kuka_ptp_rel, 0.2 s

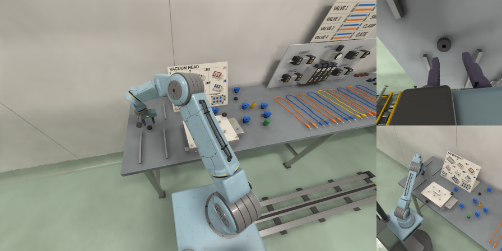R joints -15 48 29 80 -43 69 23, 574 312 63, -1 0 -100, 11 -99 0, 41. Torso joints 500. Base. Camera 17 168 625, 65 -14 -75, -21 -98 0

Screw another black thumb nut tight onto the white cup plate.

PTP_REL {A1 -0.12, A2 1.38, A3 0.31, A4 -0.02, A5 -0.29, A6 -1.56, A7 -1.55}
